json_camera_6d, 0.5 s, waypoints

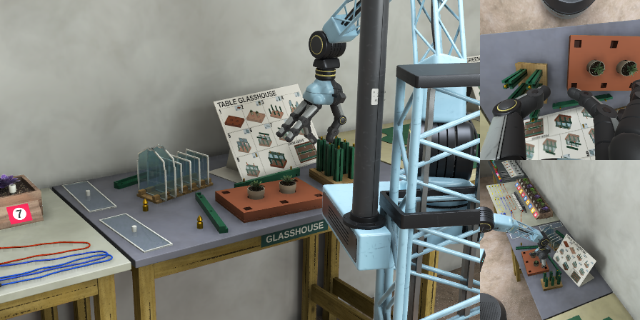R 244 -71 2215, -3 95 30, -91 9 -39, 32, tips 0 -30 176, 30 125 156, 0 25 178, -30 124 158. Base. Camera 792, -1 -95 -31
{"arm": {"position": [0.244, -0.071, 2.215], "rotation": [0.405, 0.285, -0.869, -0.914, 0.094, -0.395], "gripper": 0.032, "thumb": [0.000, -0.030, 0.176], "index": [0.030, 0.125, 0.156], "middle": [0.000, 0.025, 0.178], "ring": [-0.030, 0.124, 0.158]}, "base": [0.000, 0.000, 0.000]}

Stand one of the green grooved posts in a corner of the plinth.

{"arm": {"position": [0.284, -0.083, 2.236], "rotation": [0.394, 0.287, -0.873, -0.919, 0.093, -0.384], "gripper": 0.023, "thumb": [0.000, -0.025, 0.174], "index": [0.030, 0.121, 0.160], "middle": [0.000, 0.018, 0.176], "ring": [-0.030, 0.123, 0.158]}, "base": [0.000, 0.000, 0.000]}
